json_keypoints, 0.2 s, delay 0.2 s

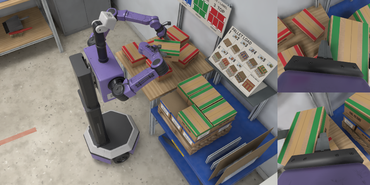R 541 20 285, 81 -12 -57, -29 -93 -22, 0. L 646 141 289, 47 -39 -79, -59 -80 5, 0. Base. Camera -230 -1188 1705, 24 55 -80, 90 -43 -2
{"right": {"points": [443.5, 34.3, 353.4, 543.7, 29.4, 286.7, 537.8, 10.8, 282.3]}, "left": {"points": [589.2, 187.7, 383.6, 639.8, 132.6, 289.2, 651.6, 148.7, 288.3]}, "base": [0.0, 0.0, 0.000]}

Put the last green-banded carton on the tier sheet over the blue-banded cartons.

{"right": {"points": [443.5, 34.8, 357.4, 544.3, 31.4, 291.5, 538.6, 12.7, 286.9]}, "left": {"points": [585.8, 181.6, 384.9, 635.8, 125.1, 291.0, 648.1, 141.5, 290.0]}}
